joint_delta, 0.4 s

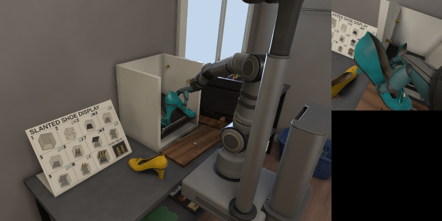R joints 0 -11 -30 125 37 49 -35, 396 -72 284, -4 47 -88, 99 -12 -11, 48, tips 13 8 105, 20 68 105, 5 69 105. Torso joints 573. Base. Camera -218 743 773, 58 -68 -45, -76 -66 2

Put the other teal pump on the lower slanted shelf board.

R559576476398455461652485t502525496i499487498m500487497 B500500500
